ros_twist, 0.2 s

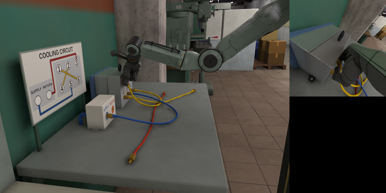R 501 617 957, 6 21 -98, 95 -30 -1, 4, tips 23 39 128, 24 70 131, 8 54 75, -13 52 68. Base. Camera -711 792 1277, 93 -21 -30, -23 -97 -3

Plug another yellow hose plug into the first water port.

twist: {linear: {x: -0.016, y: -0.032, z: -0.001}, angular: {x: 0.00, y: 0.00, z: 0.00}}
gripper: {position: 0.000}
thumb: {thumb_x: 0.000, thumb_y: 0.000, thumb_z: 0.000}
index: {index_x: 0.000, index_y: 0.000, index_z: 0.000}
middle: {middle_x: 0.000, middle_y: 0.000, middle_z: 0.000}
ring: {ring_x: 0.000, ring_y: 0.000, ring_z: 0.000}
cmd_vel: {linear: {x: 0.000, y: 0.000}, angular: {z: 0.00}}
